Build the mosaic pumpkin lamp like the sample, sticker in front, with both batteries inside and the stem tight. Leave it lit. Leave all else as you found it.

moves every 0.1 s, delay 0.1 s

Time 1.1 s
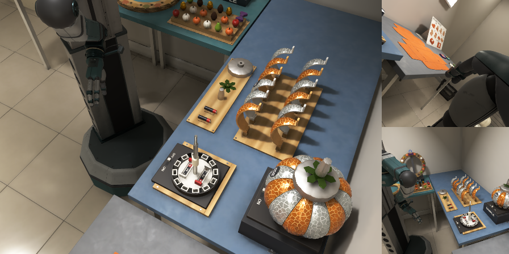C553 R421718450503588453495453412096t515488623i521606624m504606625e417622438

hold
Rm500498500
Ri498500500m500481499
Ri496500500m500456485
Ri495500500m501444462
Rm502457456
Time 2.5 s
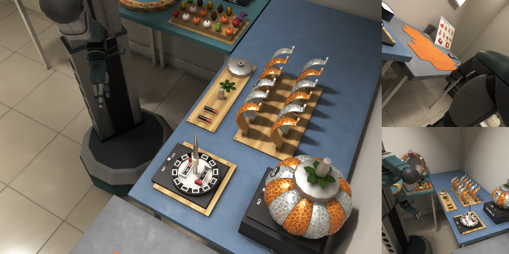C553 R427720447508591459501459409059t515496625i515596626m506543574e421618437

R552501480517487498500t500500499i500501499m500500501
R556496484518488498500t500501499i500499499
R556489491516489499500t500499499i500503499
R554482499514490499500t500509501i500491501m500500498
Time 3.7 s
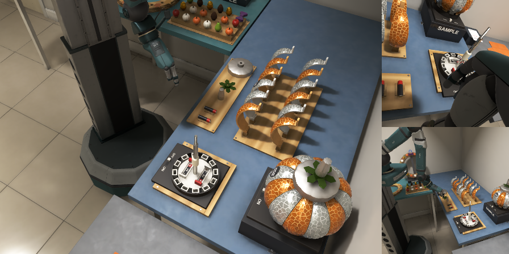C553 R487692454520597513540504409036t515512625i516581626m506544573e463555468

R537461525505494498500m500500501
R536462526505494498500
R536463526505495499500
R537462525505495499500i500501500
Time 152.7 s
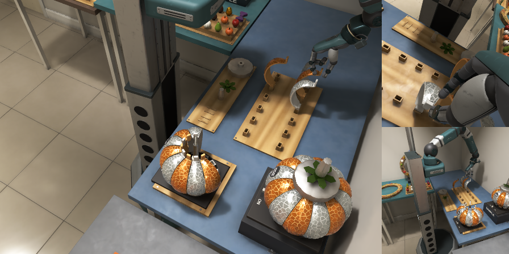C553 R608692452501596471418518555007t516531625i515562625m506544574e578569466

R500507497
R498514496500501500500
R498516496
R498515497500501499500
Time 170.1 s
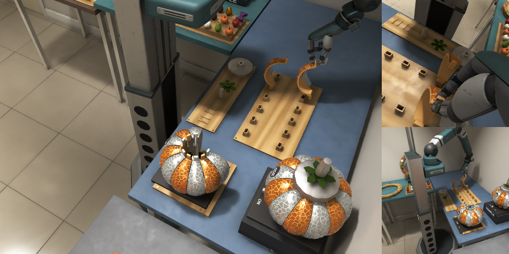C553 R608692468503593464417522551000t516539624i517555626m507545562e579569477

R489481492496510498500
R483481480493519496500
R477486470490528494500
R472493464488535494500
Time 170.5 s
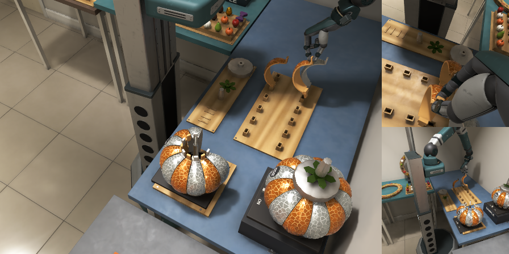C553 R602685462499590456431531566000t516539624i517555626m507545562e574560475

R468500461488539494500
R467504460489540494500
R467506461489539494500
R466506462490541494500
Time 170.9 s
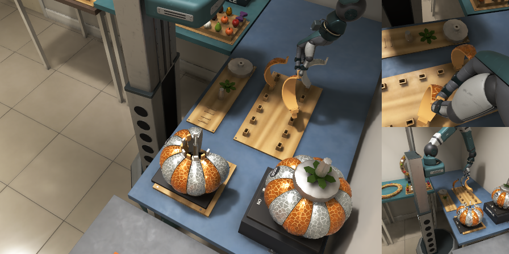C553 R587685444478582448481549585000t516539624i517555626m507545562e567553462

R467505461490542495500
R467505461491543495500
R468505460491544495500
R467505459491545495500
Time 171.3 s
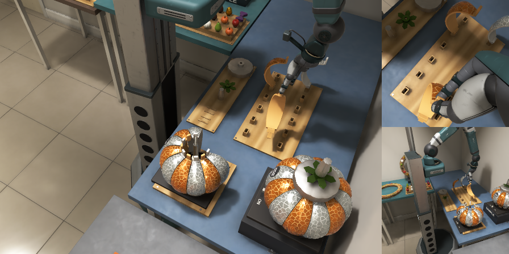C553 R570688427452578459539560570000t516539624i517555626m507545562e558550447

R466504459492545495500
R468503458492544495500
R472503458492541495500
R479503461493533495500
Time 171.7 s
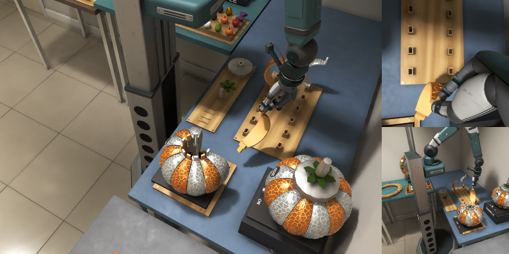C553 R555690409440579488576562521000t516539624i517555626m507545562e545549433

R486503465494524495500
R492505475495514497500
R495506485497507498500
R497505494498503499500
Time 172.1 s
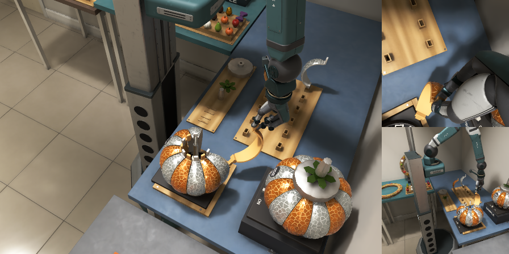C553 R549692396443582501581557490000t516539624i517555626m507545562e537551425

R498503499
hold
hold
hold
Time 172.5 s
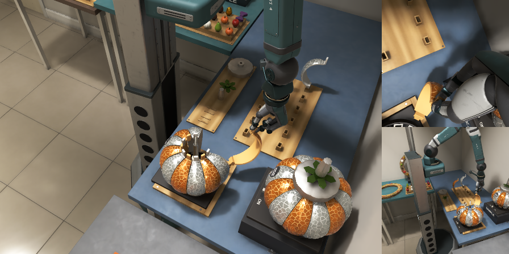C553 R548693396443582501582557488000t516539624i517555626m507545562e536552423

R496500497501500501500
R492501494502501501500
R488502491503502502500
R485503489503502502500
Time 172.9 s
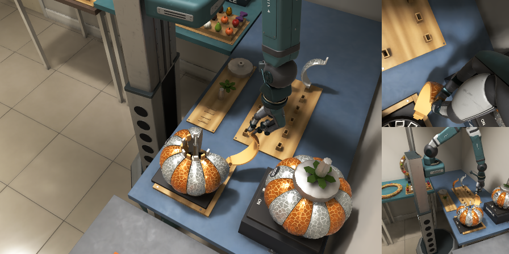C553 R546694394442581503581558488000t516539624i517555626m507545562e535553422

R487504490503501502500
R491504493
R496503497501500501500
hold
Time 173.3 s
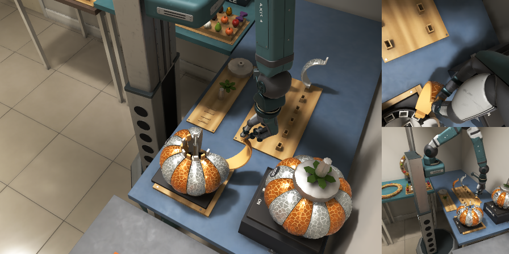C553 R541695390440580507579560490000t516539624i517555626m507545562e533555418

hold
hold
R500502500
R500505500
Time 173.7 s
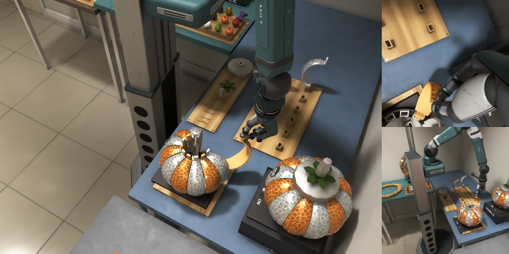C553 R541696390440580508579560490000t516539624i517555626m507545562e532556418

R500507501
R500506500
R500504500
hold
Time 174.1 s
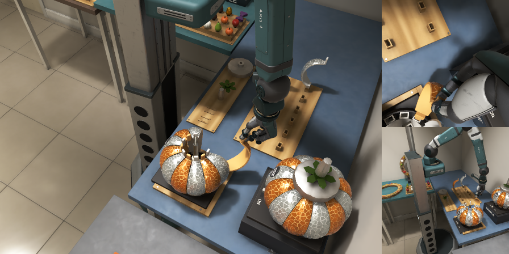C553 R541698390440580508579560490000t516539624i517555626m507545562e533558417

hold
hold
R496499499
R492498498
R487496496
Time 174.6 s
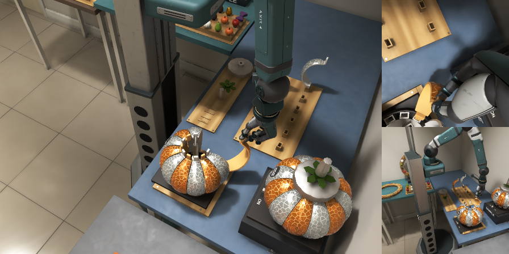C553 R540698390440580508579560490000t516539624i517555626m507545562e533558417

R484495496500500500500
R482495496
R481495495
R481496495
